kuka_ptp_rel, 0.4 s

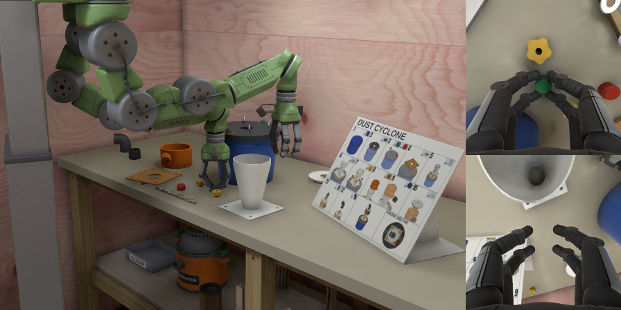R joints -10 18 66 24 52 -138 -27, 600 -106 166, 0 0 -100, 0 100 0, 29, tips 18 -23 146, 18 23 147, -18 23 147, -18 -22 147. L joints -20 -27 74 51 42 -122 40, 440 69 18, 0 0 -100, -93 38 0, 9, tips 18 12 146, 18 -13 146, -18 -11 147, -18 11 147. Torso joints 691. Base. Camera -114 -1556 594, 34 90 -27, 94 -35 0

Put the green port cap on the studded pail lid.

R: GRIP(29.6)
L: PTP_REL {A1 -0.06, A2 -0.62, A3 1.70, A4 -0.05, A5 0.95, A6 -1.61, A7 1.01}
L: GRIP(4.9)
L: SET_thumb({thumb_x 0.0, thumb_y -1.3, thumb_z 0.2})
L: SET_index({index_x 0.0, index_y 1.4, index_z 0.1})
L: SET_middle({middle_x 0.0, middle_y 3.8, middle_z 0.2})
L: SET_ring({ring_x 0.0, ring_y -4.0, ring_z 0.2})
